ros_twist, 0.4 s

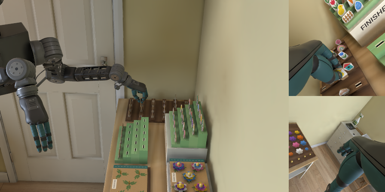R 611 69 463, 0 0 -100, 100 0 0, 96, tips 15 -12 123, 21 106 124, 4 106 125, -13 107 122. L 112 692 134, -8 19 -98, -51 -85 -12, 0, tips 15 -40 124, 23 -53 125, 6 -53 125, -10 -42 56. Base. Camera 1518 -62 1151, -74 41 -53, 48 88 1

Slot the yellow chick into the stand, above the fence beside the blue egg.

right_twist: {linear: {x: 0.000, y: 0.000, z: 0.000}, angular: {x: 0.00, y: 0.00, z: 0.00}}
right_gripper: {position: 0.096}
right_thumb: {thumb_x: 0.000, thumb_y: 0.000, thumb_z: 0.000}
right_index: {index_x: 0.000, index_y: 0.000, index_z: 0.000}
right_middle: {middle_x: 0.000, middle_y: 0.000, middle_z: 0.000}
right_ring: {ring_x: 0.000, ring_y: 0.000, ring_z: 0.000}
left_twist: {linear: {x: 0.140, y: -0.184, z: -0.036}, angular: {x: 0.01, y: 0.00, z: 0.00}}
left_gripper: {position: 0.000}
left_thumb: {thumb_x: 0.000, thumb_y: 0.000, thumb_z: 0.000}
left_index: {index_x: 0.000, index_y: 0.000, index_z: 0.000}
left_middle: {middle_x: 0.000, middle_y: 0.000, middle_z: 0.000}
left_ring: {ring_x: 0.000, ring_y: 0.000, ring_z: 0.000}
cmd_vel: {linear: {x: 0.000, y: 0.000}, angular: {z: 0.000}}
